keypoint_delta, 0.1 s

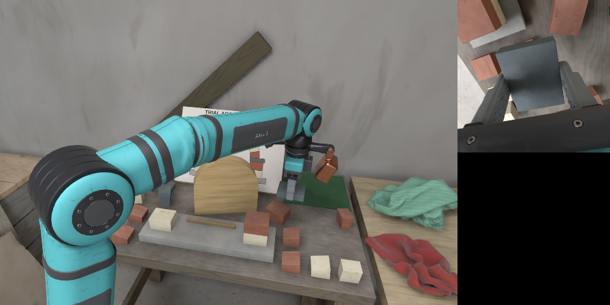R 195 520 739, 0 100 0, 30 0 95, 57. Base. Camera 696, 1 48 88, 100 -2 0

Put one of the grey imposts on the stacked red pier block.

R441494470506500507491500493
